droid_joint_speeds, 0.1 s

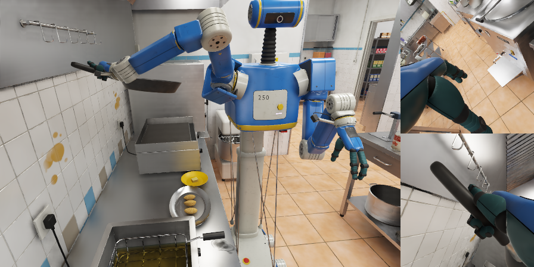R joints 123 35 114 110 -54 33 -40, 134 -745 668, -40 -62 -68, -71 -27 66, 0, tips 55 102 76, 22 39 74, 6 34 66. L joints 16 -4 -8 136 -9 -115 6, 467 139 401, 0 0 -100, -100 0 0, 96, tips 15 12 123, 21 -106 124, 4 -106 125. Torso joints 849. Base. Camera 1085 -393 793, -93 6 -37, 8 100 -2

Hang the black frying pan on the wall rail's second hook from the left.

[0.61, 0.17, -0.18, -0.47, 0.07, 0.97, -0.52, 1.00, 0.000, 0.000, 0.000, 0.000, 0.000, 0.000, 0.000, 0.000, 0.000, 0.00, 0.00, 0.00, 0.02, 0.00, -0.01, 0.00, 0.00, 0.000, 0.000, 0.000, 0.000, 0.000, 0.000, 0.000, 0.000, 0.000, -0.001, 0.000, 0.000, 0.00]
